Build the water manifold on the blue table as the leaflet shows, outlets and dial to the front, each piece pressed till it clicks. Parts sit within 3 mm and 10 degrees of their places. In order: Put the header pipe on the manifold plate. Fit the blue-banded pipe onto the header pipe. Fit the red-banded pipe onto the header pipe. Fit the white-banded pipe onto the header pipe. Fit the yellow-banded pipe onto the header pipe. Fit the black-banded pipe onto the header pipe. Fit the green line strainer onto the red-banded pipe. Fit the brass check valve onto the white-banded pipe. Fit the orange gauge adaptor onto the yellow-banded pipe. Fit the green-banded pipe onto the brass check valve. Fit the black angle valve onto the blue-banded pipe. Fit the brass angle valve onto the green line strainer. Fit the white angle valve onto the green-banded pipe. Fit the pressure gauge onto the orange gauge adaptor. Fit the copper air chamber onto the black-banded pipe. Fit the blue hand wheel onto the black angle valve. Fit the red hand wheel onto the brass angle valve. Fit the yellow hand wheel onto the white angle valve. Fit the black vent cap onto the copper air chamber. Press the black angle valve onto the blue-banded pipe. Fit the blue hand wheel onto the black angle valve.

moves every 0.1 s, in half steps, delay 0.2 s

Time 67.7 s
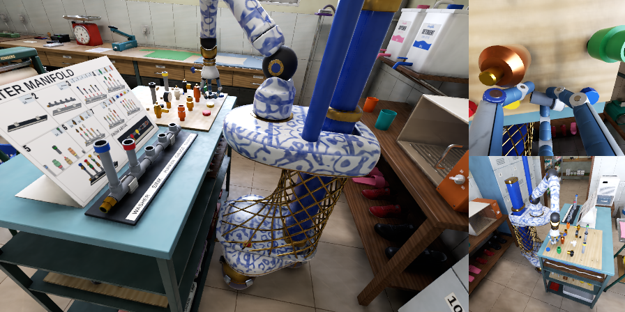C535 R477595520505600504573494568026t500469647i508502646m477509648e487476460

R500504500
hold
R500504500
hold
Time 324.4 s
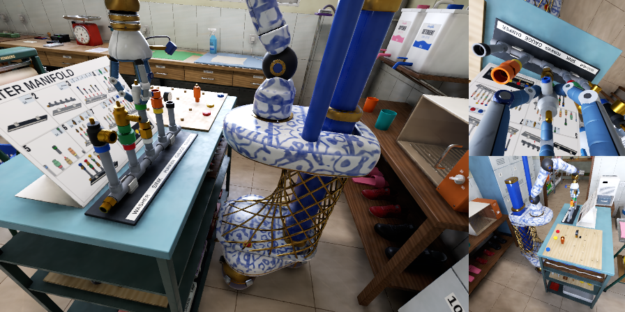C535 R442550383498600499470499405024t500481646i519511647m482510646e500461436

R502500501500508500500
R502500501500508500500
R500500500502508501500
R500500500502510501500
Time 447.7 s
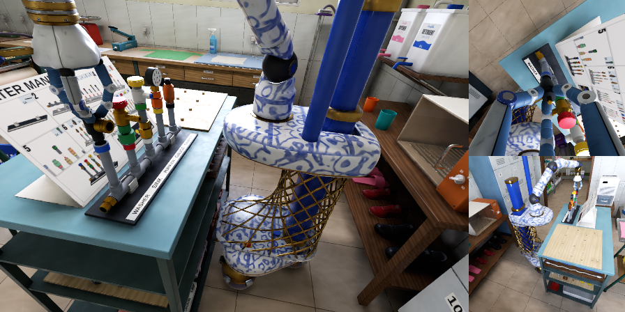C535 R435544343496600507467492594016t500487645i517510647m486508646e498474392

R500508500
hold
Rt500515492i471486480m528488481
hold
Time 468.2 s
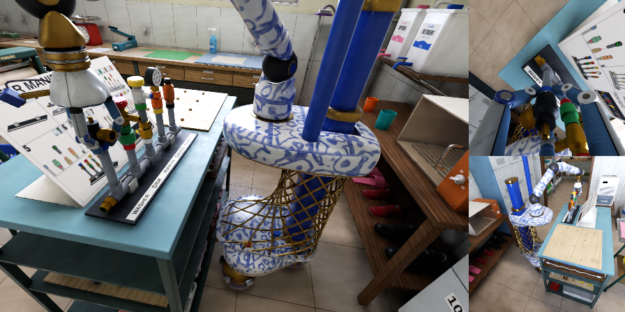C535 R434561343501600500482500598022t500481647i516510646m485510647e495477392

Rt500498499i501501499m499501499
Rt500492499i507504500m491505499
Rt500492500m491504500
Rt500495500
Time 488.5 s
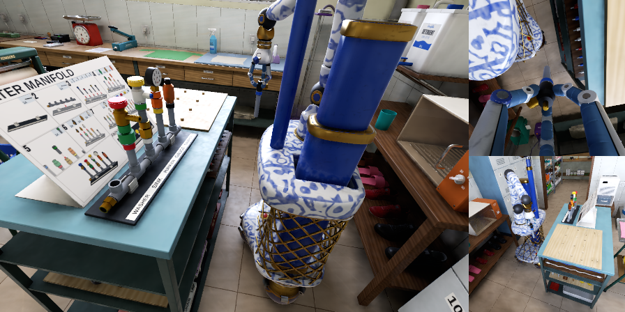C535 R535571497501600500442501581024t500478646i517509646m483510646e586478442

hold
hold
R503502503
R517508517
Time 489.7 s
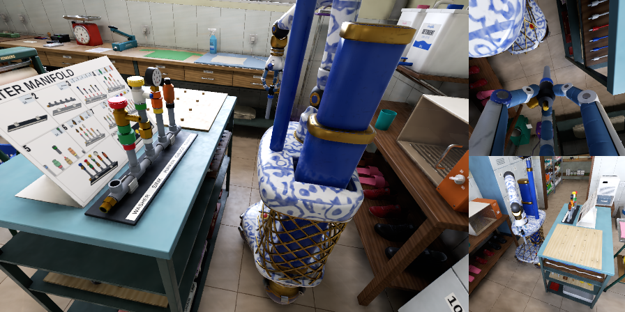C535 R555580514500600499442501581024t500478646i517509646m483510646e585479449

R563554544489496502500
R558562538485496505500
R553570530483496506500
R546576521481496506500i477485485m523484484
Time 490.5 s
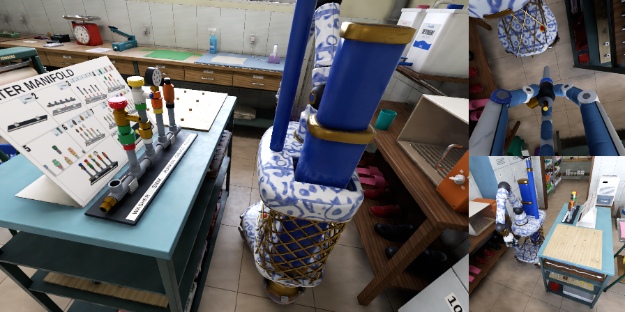C535 R578609528494597477437514577024t500478646i517509646m483509646e583490482

R523590489478494509500
R521588484478494507500
R517586476478496507500
R513586471478496507500
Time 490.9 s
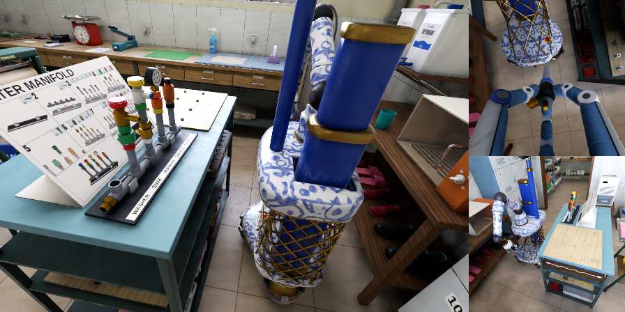C535 R584628527489591459433523570024t500478646i517509646m483509646e587505500

R510584467480494508500
R507584462480494508500
R504582459481496506500
R501578456483496505500e502576530
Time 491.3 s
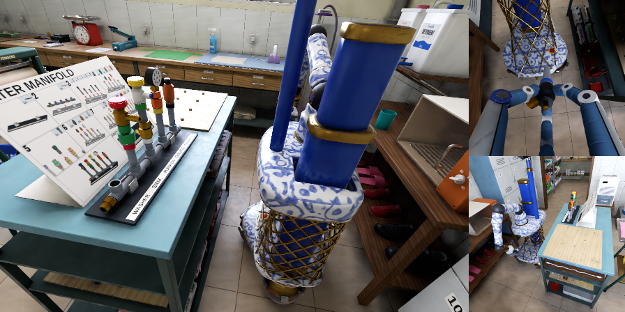C535 R587647519486582444428531563024t500478646i517509646m483509646e591522514

R501572456488496504500e500568523
R500556464490498503500
R499538474493500502500
R498520487497500501500
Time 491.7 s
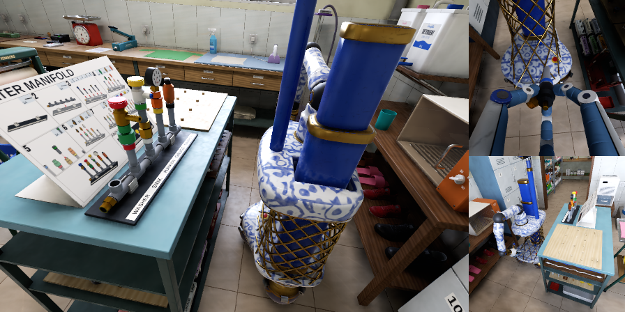C535 R587663510485574434425535557024t500478646i517509646m483509646e593540521

hold
hold
hold
hold
R501514481500492511500
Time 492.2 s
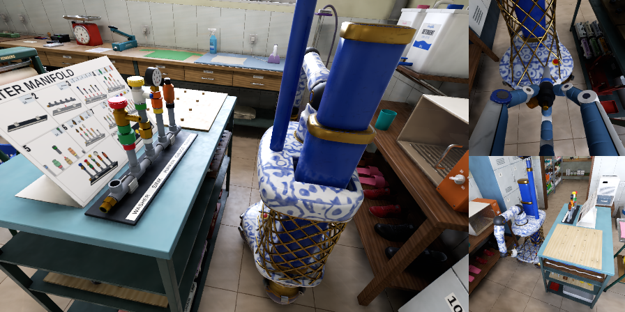C535 R587667507485572433425536556024t500478646i517509646m483509646e593545522

R502530465501484520500
R502538458501480526500
R502538458500478528500
R504534461502478530500
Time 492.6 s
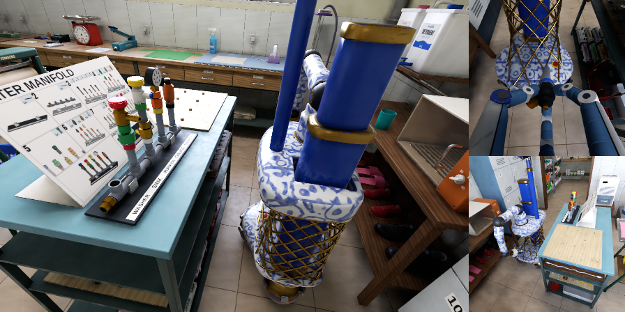C535 R587671502483571432418528550024t500478646i517509646m483509646e596548523

R502532465502478530500
R502530465500478530500
R502530467502476530500
R502530467502478530500
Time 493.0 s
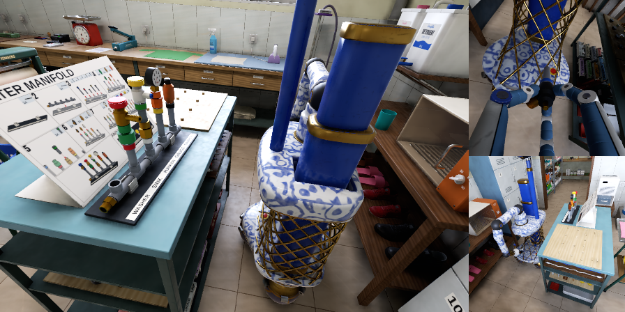C535 R587679494479567429407508535024t500478646i517509646m483509646e603556523

R502530467502478529500
R502532465502478529500
R503532463502478530500
R502534460500478530500
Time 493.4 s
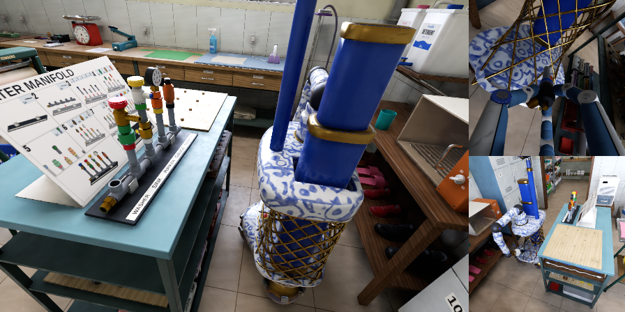C535 R588686486477563426403486518024t500478646i517509646m483509646e609565522

R502536460500478528500
R500534464503482522500
R500526470503486516500
R500514483501492509500
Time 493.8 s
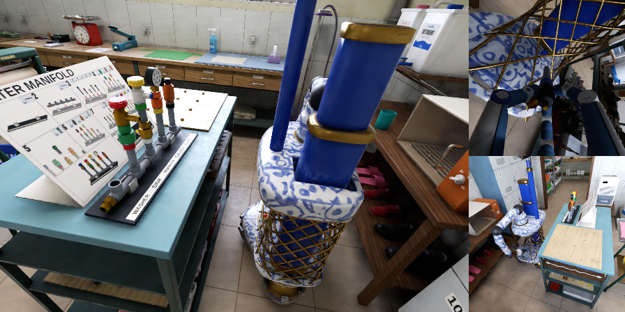C535 R588694478476558422406465502024t500478646i517509646m483509646e614576520

R500504494
hold
Rt500522488i478485486m523485485
hold
hold
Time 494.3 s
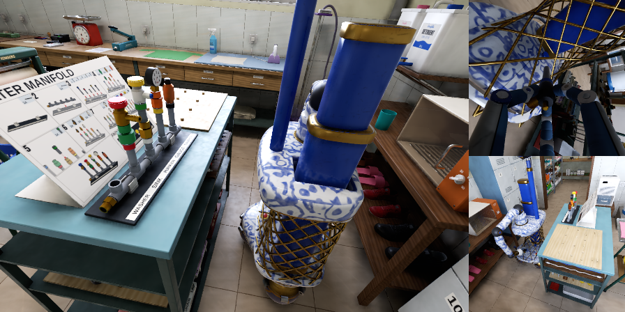C535 R588697474477557421409459497024t500478646i517509646m483509646e615580519

hold
R490508479499502502500
R481518459
R479524452e488528498
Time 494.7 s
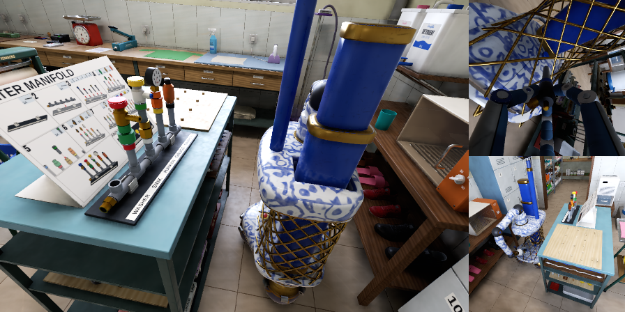C535 R588696474477557421409460497024t500478646i517509646m483510646e615580519

R483528453e484534496
R487530455
R487530455
R487530455
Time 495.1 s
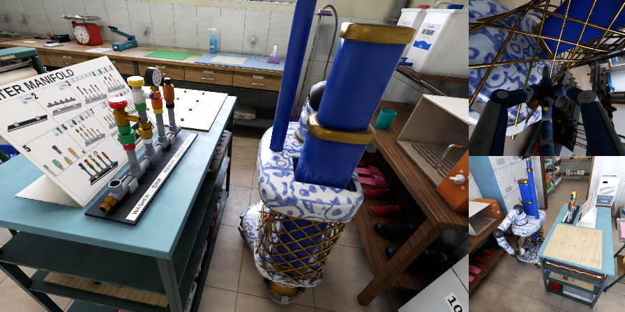C535 R584702465476557421409459498024t500478646i517509646m483510646e614586518

R486530457
R487528461
R489522466
R494516476
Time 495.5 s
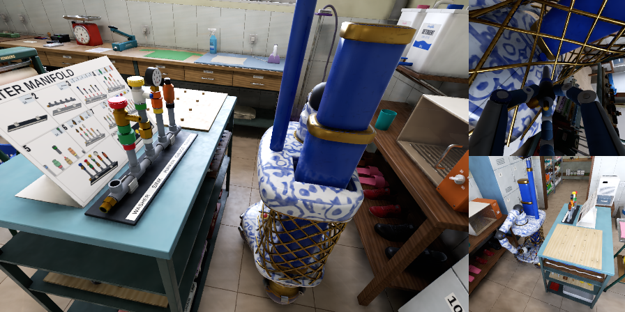C535 R581709455476557421409459498024t500478646i517509646m483510646e612594515

R495510483
hold
hold
hold
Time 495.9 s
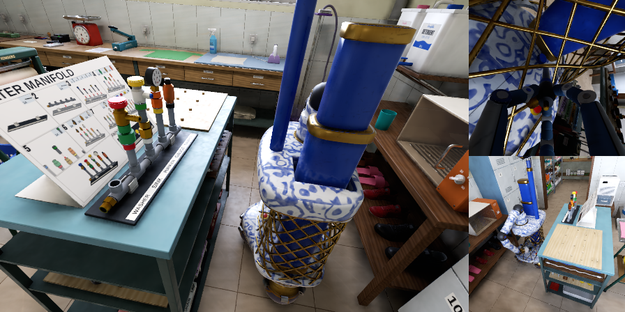C535 R579713449476557421409459498024t500478646i517509646m483510646e611599514

hold
hold
R495498502500488500500
R490498505504476499500
R490498505506472500500
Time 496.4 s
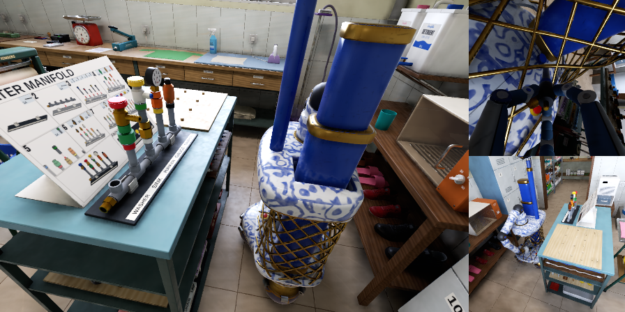C535 R579713449477557421409459497024t500478646i517509646m483510646e611599514

R490498503504472499500
R489498500504472499500
R490498498504472499500
R492502497503474499500
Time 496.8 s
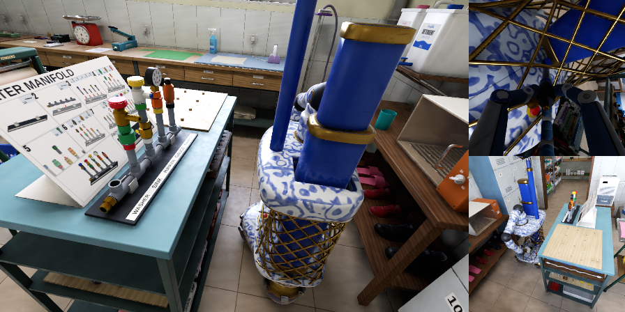C535 R577712450494560420412459477024t500478646i517509646m483510646e598597517

R492506497496476499500
R491510495494476500500
R492510493494476500500
R493510491494478500500
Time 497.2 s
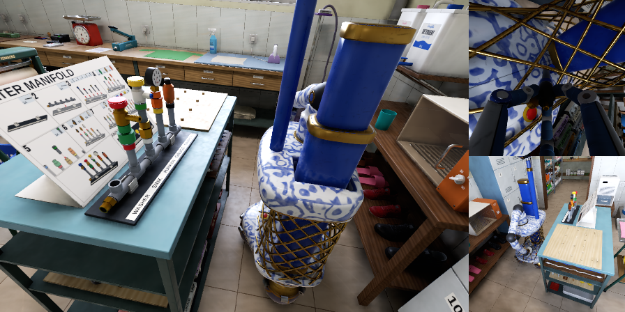C535 R576713449509560420418460460024t500478646i517509646m483510646e584597517

R493510489492480497500i477486485
R498510489494488498500
R504510484494498498500
R506508483494504500500
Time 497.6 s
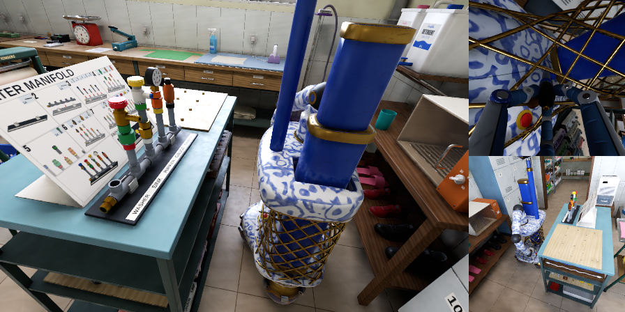C535 R575716447523555420424458450024t500479645i517509646m483510646e574602514

R505508485494506500500
R503508486496504499500
R503506486496504499500
R503506486496504499500
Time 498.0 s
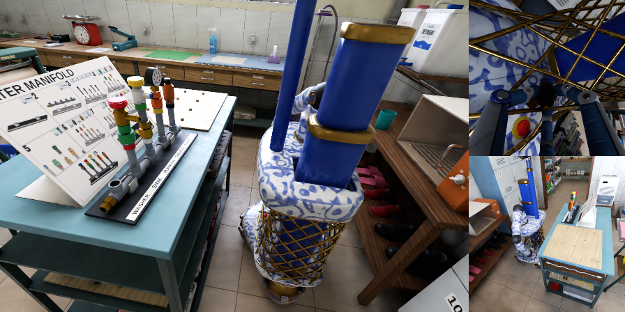C535 R576718444521552417423457454024t500479645i517509646m483510646e576606512

R502504488494502498500
R501504485494502498500
R501504485494504498500e493512491
R502502482494504500500e456508486
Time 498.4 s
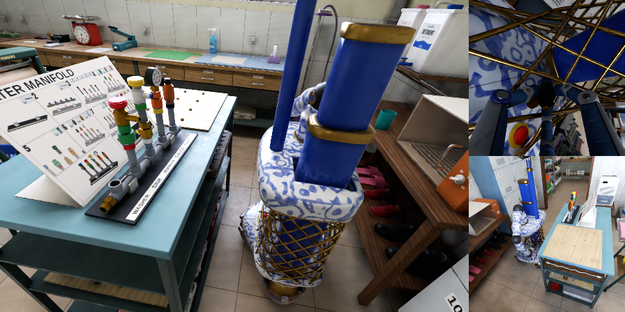C535 R576719441520548415421456457024t500479645i517509646m483510646e577609510

R503506486496504501500e429504478
R503506499500506500500e456502486
R502502507500510500500e498500499
R501500509500512500500e519500507
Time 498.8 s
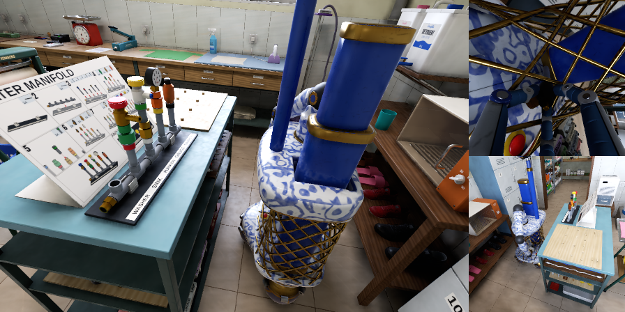C535 R577720438517545413420455461024t500479645i517509646m483510646e569611507

R501500509500512500500e525500507
R502500507500510500500e525500507
R502500505500510500500
R502498507500512500500
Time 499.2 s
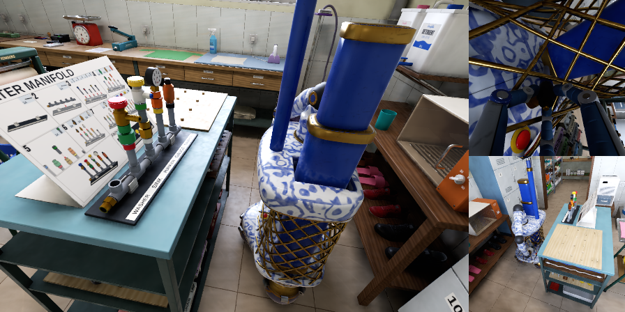C535 R577720440510546412417455468024t500479645i517509646m483510646e571611507

R502498507500512500500
R502500505500512500500
R502500505500512500500
hold
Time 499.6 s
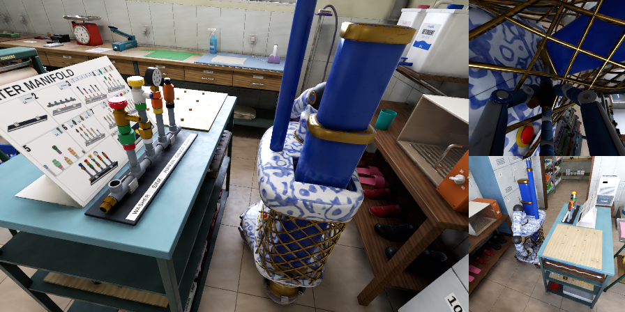C535 R577720441502546411414455475024t500479645i517510646m483510646e576611509

hold
hold
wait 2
R498498499500504489500
R497496497501508479500
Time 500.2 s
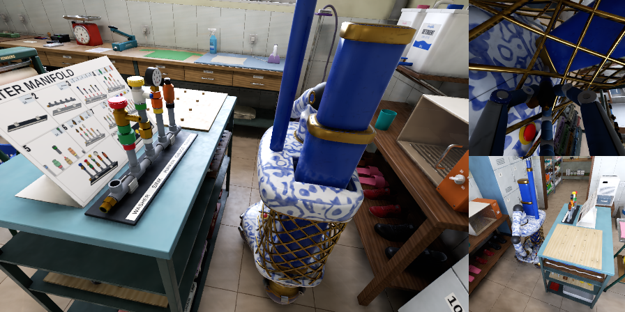C535 R577720441499546411413455478024t500479645i517510646m483510646e580611509

R497496497503510475500
R499496497504510476500
R499496497504510476500
R499496497503510475500
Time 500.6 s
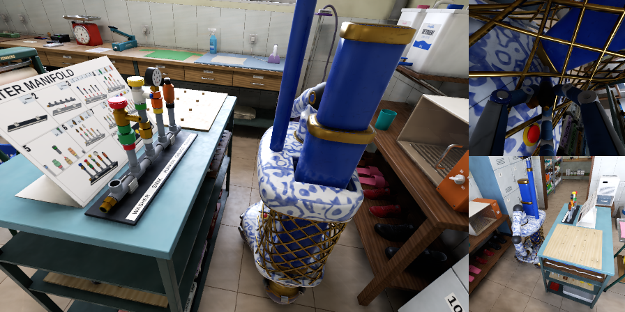C535 R577720441500547412408466482024t500479645i517510646m483510646e577610509

R499496497503510475500
R499496497503510475500
R497496497504512476500i477484485
R497496497504512476500
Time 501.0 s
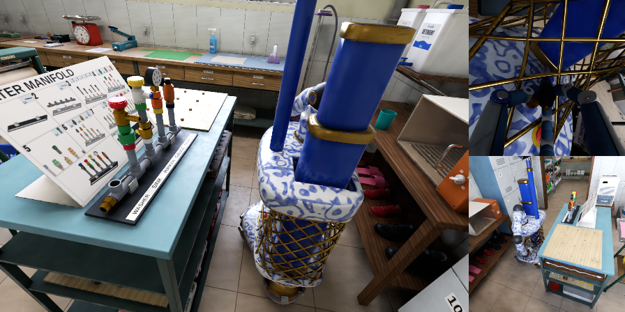C535 R576719440502549413402484489024t500479645i517510646m483510646e573608510

R499498497501512475500
R500500500501514475500
R501500503501516475500e483502494
R501500503501516473500
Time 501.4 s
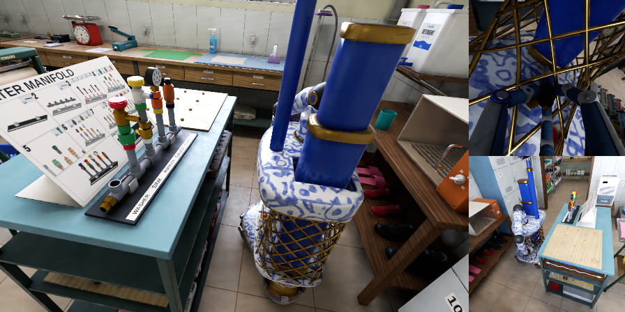C535 R576719440503550414400503498024t500479645i517509646m483510646e569607509

R500500500500516472500
R500500500499516474500
R499502502500514477500
R499502502499512478500
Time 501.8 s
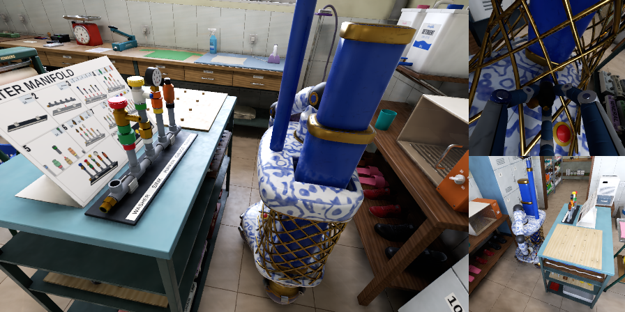C535 R576719440503550414403523510024t500479645i517509646m483510646e566607508

R497504501497510478500
R497504501497510478500
R497502501497510478500
R499504504497510478500
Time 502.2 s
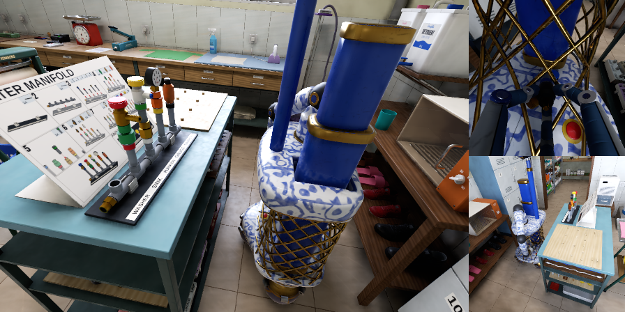C535 R576719440504549413410540519024t500479645i517509646m483510646e564609507

R499504502497510478500
R499504502499510478500
R498500499500506487500
hold
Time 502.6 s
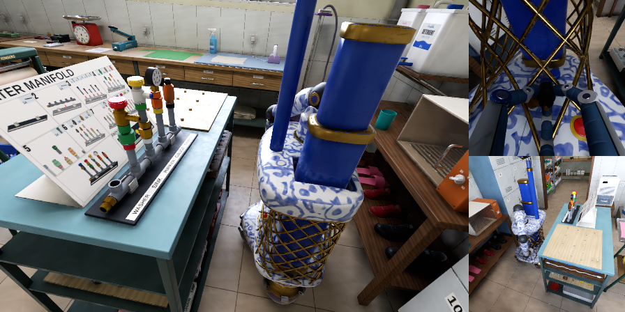C535 R575720441505547412420555525024t500479645i517509646m483510646e561611504

R500500500
hold
hold
hold
R501498498500498506500
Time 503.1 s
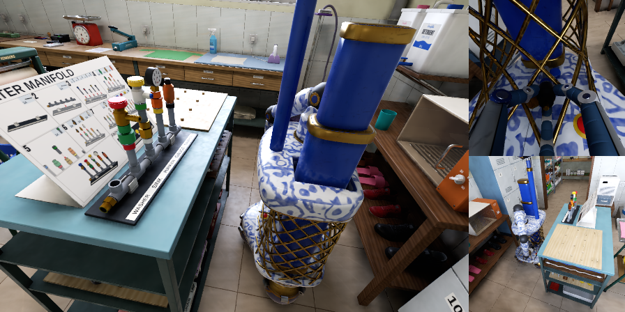C535 R575720441505547412424559527024t500479645i517509646m483510646e560611504

R500496494500496511500
R501496492500496513500
R503496492500498513500
R503498499500502511500
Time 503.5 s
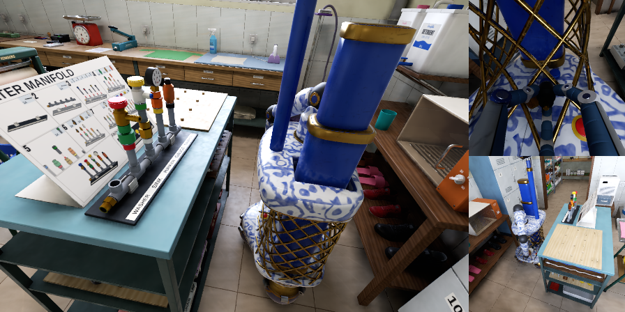C535 R575720440504547412420555526024t500479645i517509646m483510646e561611504

R502498505500506506500
R504498508501508504500
R504500508501508504500
R502500507501508504500
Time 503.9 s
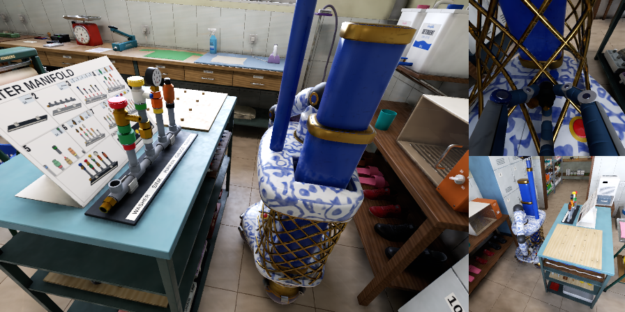C535 R575720440499547412418549527024t500479645i517509646m483510646e565610506

R502498507501508504500
R502498505501510504500
R502498505501510504500
R502500505501508503500
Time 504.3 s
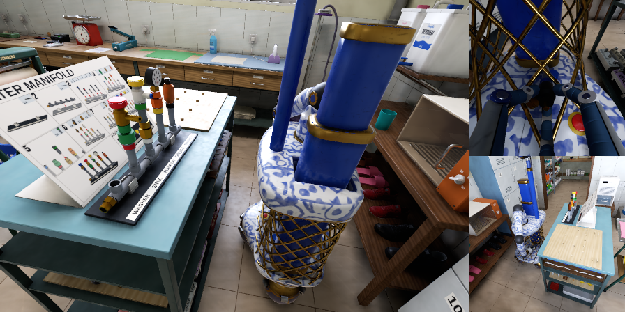C535 R576720442492548413418546533024t500479645i517509646m483510646e570610508

R502500505501508503500
hold
R501498503
hold
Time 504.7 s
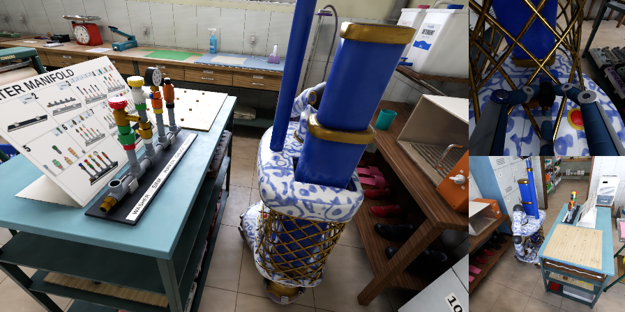C535 R576720442486548413419544538024t500479645i517509646m483510646e575610509

hold
hold
R498500495500502500500
R497502490
R498502489499502502500
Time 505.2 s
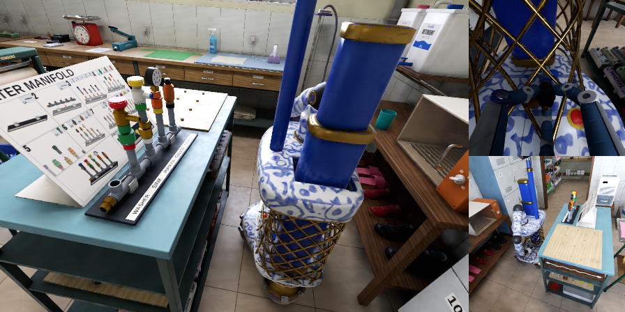C535 R576720443485548414419544538024t500479645i517509646m483510646e576610509

R500500489501502503500
R501500496502506501500
R503500503500508500500e510500502
R502498505500508500500
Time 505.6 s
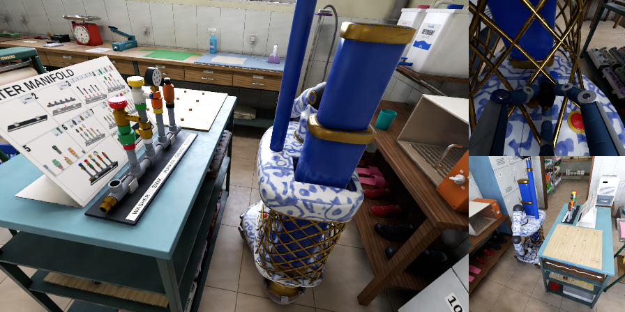C535 R576720440483548414419543540024t500479645i517509646m483510646e577610509

R502498505500510500500
R502500505500510500500
R502500505500508500500
R502498505500508500500
